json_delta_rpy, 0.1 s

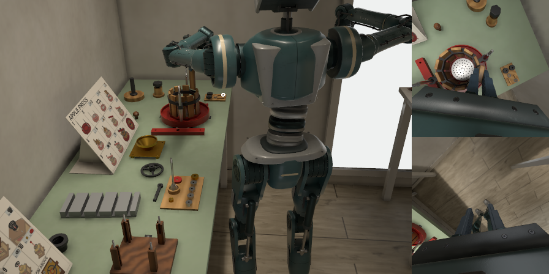R 422 -378 330, 0 -1 -100, -59 -81 1, 34. L 657 268 250, 36 31 -88, 66 -76 1, 9. Base. Camera -1258 412 973, 86 -9 -51, -12 -99 -4

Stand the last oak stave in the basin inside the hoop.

{"left": {"position": {"x": 0.8, "y": -0.7, "z": -2.1}, "grip": 0.00}}
